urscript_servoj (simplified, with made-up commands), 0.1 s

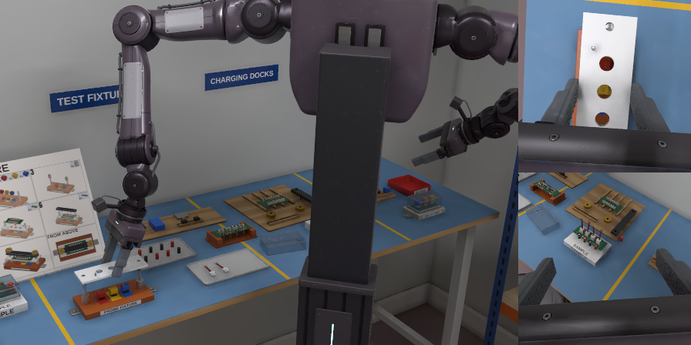R joints 1 82 -43 120 -20 21 -158, 347 -154 280, 21 83 -52, 97 -10 22, 110. L joints -19 86 -99 98 12 -28 46, -153 525 97, -27 27 -92, 70 71 0, 55. Torso joints 930. Base. Camera -1461 -111 922, 90 20 -38, 23 -97 2
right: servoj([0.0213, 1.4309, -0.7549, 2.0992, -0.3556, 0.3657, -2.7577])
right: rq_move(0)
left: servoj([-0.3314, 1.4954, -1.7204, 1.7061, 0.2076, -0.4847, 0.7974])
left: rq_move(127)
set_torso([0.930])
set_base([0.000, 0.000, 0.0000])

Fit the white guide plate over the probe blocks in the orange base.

left: servoj([-0.3278, 1.4833, -1.7158, 1.6931, 0.1984, -0.4845, 0.8007])
left: rq_move(149)
set_base([0.000, 0.000, 0.0002])
